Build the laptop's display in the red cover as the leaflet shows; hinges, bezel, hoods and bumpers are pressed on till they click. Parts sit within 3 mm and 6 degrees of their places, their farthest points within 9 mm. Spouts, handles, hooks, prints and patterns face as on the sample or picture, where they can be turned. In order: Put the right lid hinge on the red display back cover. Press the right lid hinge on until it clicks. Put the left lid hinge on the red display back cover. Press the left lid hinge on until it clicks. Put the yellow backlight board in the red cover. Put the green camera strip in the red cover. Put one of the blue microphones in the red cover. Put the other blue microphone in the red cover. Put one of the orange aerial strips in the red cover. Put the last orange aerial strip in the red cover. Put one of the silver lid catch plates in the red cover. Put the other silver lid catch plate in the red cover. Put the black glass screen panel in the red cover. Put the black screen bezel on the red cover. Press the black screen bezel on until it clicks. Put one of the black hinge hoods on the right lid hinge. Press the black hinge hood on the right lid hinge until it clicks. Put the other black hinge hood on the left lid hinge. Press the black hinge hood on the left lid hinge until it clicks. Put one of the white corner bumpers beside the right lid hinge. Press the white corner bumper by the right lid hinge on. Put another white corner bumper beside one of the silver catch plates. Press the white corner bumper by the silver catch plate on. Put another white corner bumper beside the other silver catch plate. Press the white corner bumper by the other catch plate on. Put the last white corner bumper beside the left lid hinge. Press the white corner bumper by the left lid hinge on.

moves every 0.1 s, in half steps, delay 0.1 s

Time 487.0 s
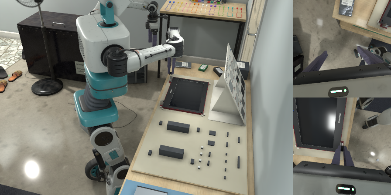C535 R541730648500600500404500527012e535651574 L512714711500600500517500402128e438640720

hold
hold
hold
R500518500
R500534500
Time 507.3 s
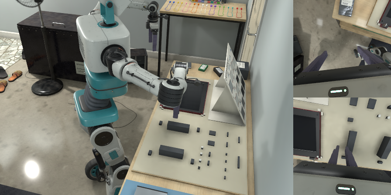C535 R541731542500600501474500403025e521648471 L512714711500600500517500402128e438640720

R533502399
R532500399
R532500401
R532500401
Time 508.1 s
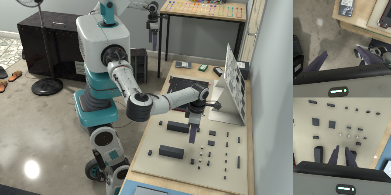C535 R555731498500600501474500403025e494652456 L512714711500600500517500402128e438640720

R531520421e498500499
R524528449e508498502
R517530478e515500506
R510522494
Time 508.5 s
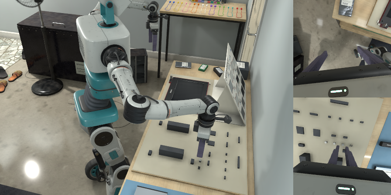C535 R562735481499600501474500403025e493652456 L512714711500600500517500402128e438640720

R507512499
R503506499
R502504501
hold
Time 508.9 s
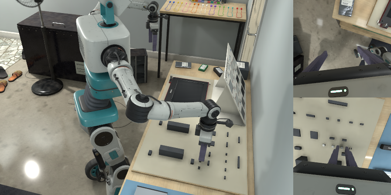C535 R563738480500600500474500403025e495652456 L512714711500600500517500402128e438640720

R500500500
hold
hold
R499512502
R499522502
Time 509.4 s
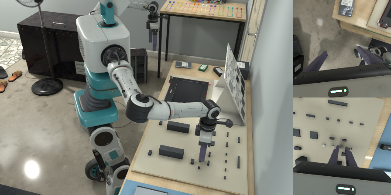C535 R564739480500600500474500403025e495652456 L512714711500600500517500402128e438640720

R500522500
R500518500
R500510500
hold
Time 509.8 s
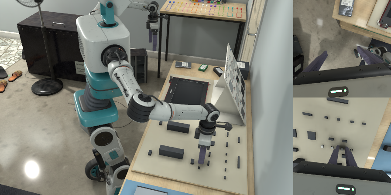C535 R563743480500600500474500403025e496652457 L512714711500600500517500402128e438640720

R500500500
R500500500500500500483
hold
hold
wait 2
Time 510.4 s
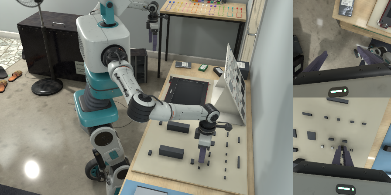C535 R564743480500600500474500403010e496652457 L512714711500600500517500402128e438640720

hold
R500482500
R500460504
R503444523
R507442545
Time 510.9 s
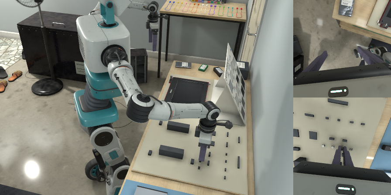C535 R564739481500600500474500403010e495652456 L512714711500600500517500402128e438640720

R511462575
R515488596
R515500605
R515500605
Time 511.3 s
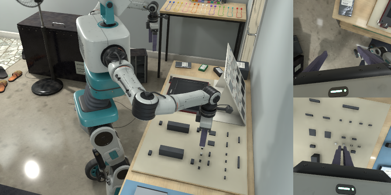C535 R566731496500600500474500403010e502651459 L512714711500600500517500402128e438640720

R515500605e565486539
R517500606e569482545
R516500607e568484550
R514500606e565486555
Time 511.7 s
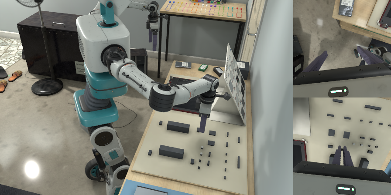C535 R569731519500600499474499403010e517647468 L512714711500600500517500402128e438640720

R515500605
R516500603
R517500606
R517502606
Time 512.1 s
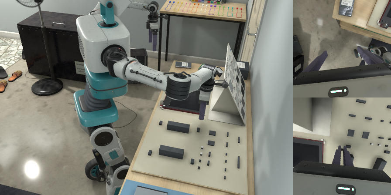C535 R572731543500600499474499403010e532645482 L512714711500600500517500402128e438640720

R516510598
R518520583
R520528550
R515532518
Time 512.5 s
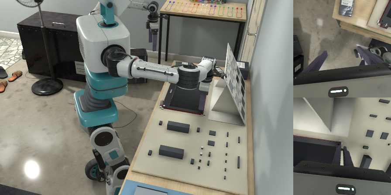C535 R575733564499600499474499403010e542646500 L512714711500600500517500402128e438640720

R511526501
R505516498
R503508499
hold
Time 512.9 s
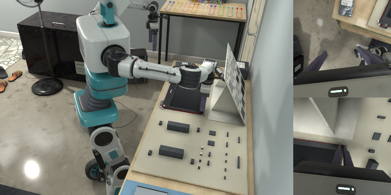C535 R578739567500600500474500403010e544649504 L512714711500600500517500402128e438640720

hold
hold
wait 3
R499508497
R499514497e501500498
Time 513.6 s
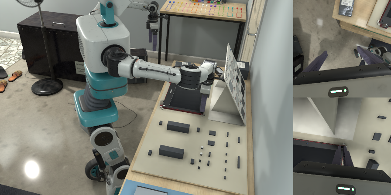C535 R578739567500600500474500403010e544649504 L512714711500600500517500402128e438640720

R499512497e501500498
R500508500
R500508500
R502506501
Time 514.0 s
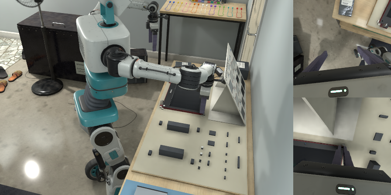C535 R578742566500600500474500403010e544650504 L512714711500600500517500402128e438640720

hold
hold
R500502500500500500504
hold
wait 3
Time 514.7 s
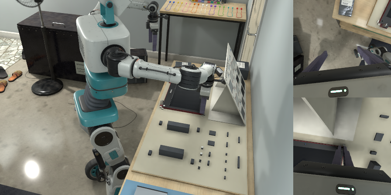C535 R578742566500600500474500403014e544650504 L512714711500600500517500402128e438640720

R500500500
hold
R500494500
R500490500
R500488500
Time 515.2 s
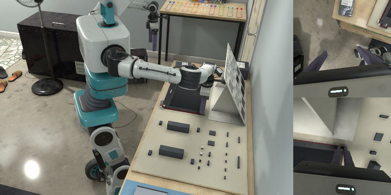C535 R578742566500600500474500403014e544650504 L512714711500600500517500402128e438640720

R500488500
hold
hold
R500500500500500500486
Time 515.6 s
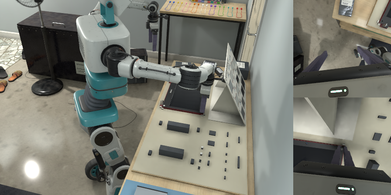C535 R578740566500600500474500403014e544649503 L512714711500600500517500402128e438640720

hold
hold
hold
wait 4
R500508500
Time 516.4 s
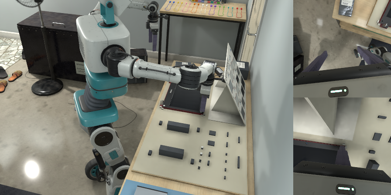C535 R578740566500600500474500403000e544649503 L512714711500600500517500402128e438640720

R500516500
R500520500
R500518500
R500524500
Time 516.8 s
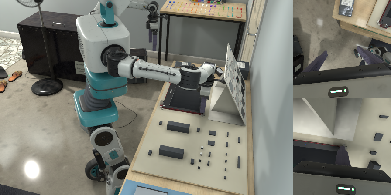C535 R578742566500600500474500403000e544650504 L512714711500600500517500402128e438640720

R498532499500500500500
R498532499
hold
hold
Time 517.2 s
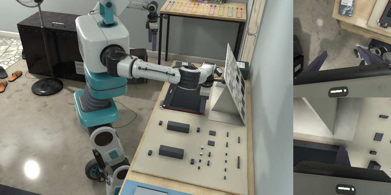C535 R578742566501600500474500404000e544650504 L512714711500600500517500402128e438640720

R498516499
R498496499
R497464496
R497436489500500500525e492466482
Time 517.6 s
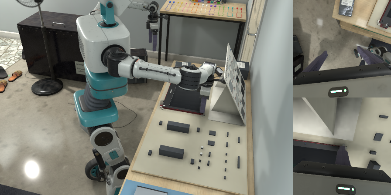C535 R578741566500600500474500403000e544650504 L513714711500600500517500402128e438640720

R490446456e478466453
R485474420
R482492405
R480498401500500500500
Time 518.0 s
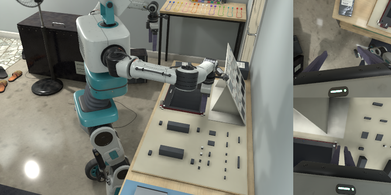C535 R576731554500600500474500403025e539645494 L512714711500600500517500402128e438640720

R480500401
R480500401
R481500400
R480500401
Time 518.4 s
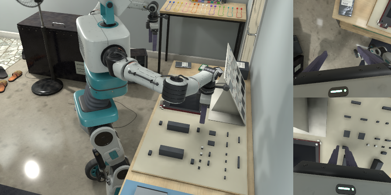C535 R571731532501600501474501404025e527646476 L512714711500600500517500402128e438640720

R481502402
R482502401
R480500401
R479502403
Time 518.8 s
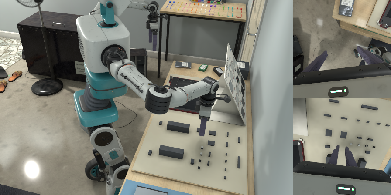C535 R567731510500600501474501403025e512649464 L512714711500600500517500402128e438640720

R485512412
R494522425
R501528453
R507528479
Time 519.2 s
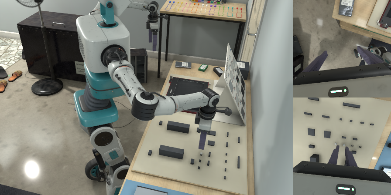C535 R565734492500600501474501404025e500651458 L512714711500600500517500402128e438640720

R507522495
R505512498
R503506499
hold
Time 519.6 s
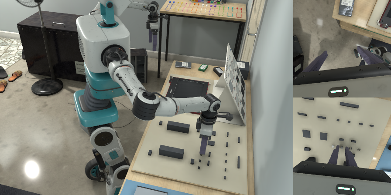C535 R566738490500600500474500403025e501651458 L512714711500600500517500402128e438640720

R500502500
hold
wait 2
R502510501
R501522503
